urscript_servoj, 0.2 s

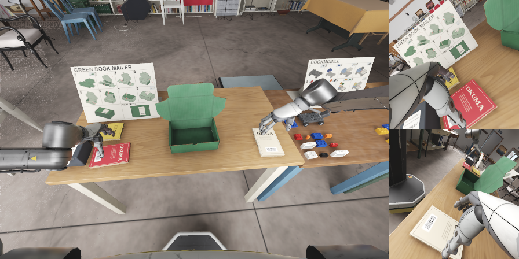R joints 79 67 -124 70 -14 56 62, 597 -391 101, -5 -5 -100, -3 100 -5, 104, tips 9 -10 133, 25 112 135, 7 113 136, -12 113 131. L joints 53 87 -97 124 13 -42 99, 531 386 101, -1 -3 -100, -100 -7 1, 104, tips 9 10 133, 25 -112 135, 6 -112 136, -11 -113 132. Torso joints 786. Base. Head 0 50. Camera 132 -1 679, 64 -1 -77, -1 -100 0
servoj([1.3711, 1.1699, -2.1687, 1.2151, -0.2442, 0.9699, 1.0891]) # right
rq_move(0) # right
set_thumb([0.009, -0.010, 0.133]) # right
set_index([0.025, 0.112, 0.135]) # right
set_middle([0.007, 0.113, 0.136]) # right
set_ring([-0.012, 0.113, 0.131]) # right
servoj([0.9325, 1.5209, -1.6886, 2.1721, 0.2235, -0.7317, 1.7351]) # left
rq_move(0) # left
set_thumb([0.009, 0.010, 0.133]) # left
set_index([0.025, -0.112, 0.135]) # left
set_middle([0.006, -0.112, 0.136]) # left
set_ring([-0.011, -0.113, 0.132]) # left
set_torso([0.786])
set_base([0.000, 0.000, 0.0000])
set_head([-0.0080, 0.8780])

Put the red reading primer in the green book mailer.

servoj([1.3706, 1.1691, -2.1688, 1.2136, -0.2438, 0.9704, 1.0888]) # right
set_thumb([0.008, -0.010, 0.133]) # right
set_index([0.025, 0.113, 0.134]) # right
servoj([0.9264, 1.5409, -1.6801, 2.1696, 0.2819, -0.7443, 1.7756]) # left
set_thumb([0.009, 0.010, 0.134]) # left
set_middle([0.006, -0.112, 0.135]) # left
set_base([0.000, 0.000, -0.0001])
set_head([-0.0098, 0.8772])
